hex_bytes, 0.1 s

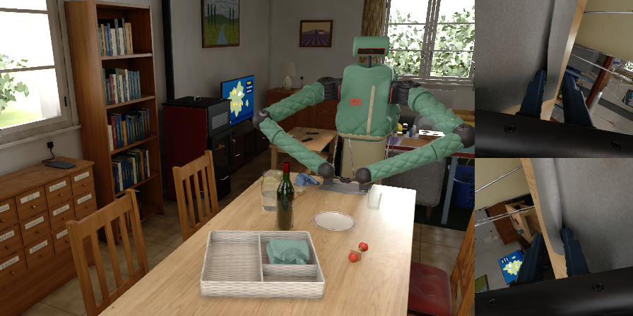R 529 783 2102, 33 52 79, -20 85 -48, 22. L 702 784 2032, 32 52 79, 20 -85 48, 22. Base. Camera 811, 0 30 95, 100 0 0

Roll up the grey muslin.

7FF7F37ED7607F680ECCF7FD8147F08A77FA7F5CD1800800800
